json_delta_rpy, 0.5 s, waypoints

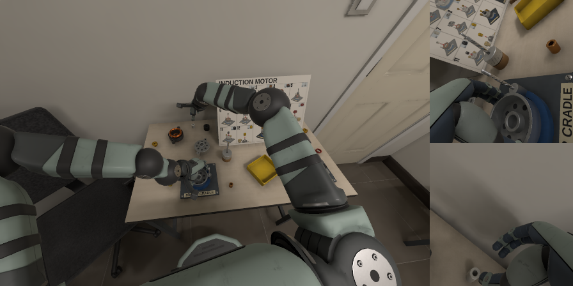R 706 -72 81, 5 25 -97, 98 -18 1, 32, tips 13 17 104, 20 62 105, 5 61 105, -8 34 56. L 392 -32 41, 0 0 -100, -66 75 0, 68, tips 12 2 105, 20 -78 106, 5 -79 105, -9 -36 47. Base. Head -16 51. Camera 129 -21 562, 61 -18 -78, -28 -96 0

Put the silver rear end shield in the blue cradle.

{"right": {"position": {"x": -0.1, "y": -0.2, "z": 0.0}, "grip": 0.40, "thumb": {"thumb_x": 0.1, "thumb_y": 0.3, "thumb_z": 0.1}, "index": {"index_x": -0.4, "index_y": 0.4, "index_z": 0.0}, "middle": {"middle_x": 0.0, "middle_y": 0.2, "middle_z": 0.1}, "ring": {"ring_x": -0.7, "ring_y": 0.0, "ring_z": 0.1}}, "left": {"position": {"x": 0.2, "y": -0.1, "z": -5.4}, "grip": 0.89, "thumb": {"thumb_x": 0.0, "thumb_y": 1.9, "thumb_z": 0.2}, "index": {"index_x": 0.3, "index_y": -1.9, "index_z": -0.2}, "middle": {"middle_x": 0.0, "middle_y": -1.8, "middle_z": -0.1}, "ring": {"ring_x": 0.0, "ring_y": 0.5, "ring_z": 0.4}}, "base": {"forward": -0.1, "left": -0.1, "turn_left": 0.0}}
